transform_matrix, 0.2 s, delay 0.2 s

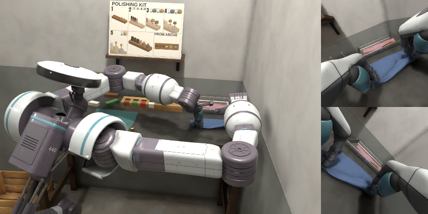R 825 -482 847, 30 -8 -95, 86 44 24, 0, tips 22 54 154, 31 70 156, 6 59 154. L 731 -330 822, 15 -16 -98, -90 -43 -7, 1, tips 16 -54 151, 32 -62 155, 6 -89 153. Base. Camera -586 -866 1582, 78 46 -43, 52 -85 3
right matrix: -0.399 0.865 0.305 0.825 0.894 0.441 -0.082 -0.482 -0.205 0.239 -0.949 0.847; gripper: 0.000; thumb: 0.022 0.054 0.154; index: 0.031 0.070 0.156; middle: 0.006 0.059 0.154
left matrix: 0.408 -0.900 0.150 0.731 -0.890 -0.429 -0.156 -0.330 0.204 -0.070 -0.976 0.822; gripper: 0.001; thumb: 0.016 -0.054 0.151; index: 0.032 -0.062 0.155; middle: 0.006 -0.089 0.153
base: 0.000 0.000 0.000

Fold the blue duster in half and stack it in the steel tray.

right matrix: -0.399 0.865 0.304 0.825 0.894 0.441 -0.082 -0.483 -0.205 0.239 -0.949 0.847; gripper: 0.001; thumb: 0.022 0.066 0.150; index: 0.030 0.059 0.152; middle: 0.006 0.056 0.153
left matrix: 0.408 -0.901 0.149 0.731 -0.890 -0.429 -0.155 -0.330 0.204 -0.070 -0.977 0.820; gripper: 0.000; thumb: 0.023 -0.063 0.148; index: 0.029 -0.050 0.150
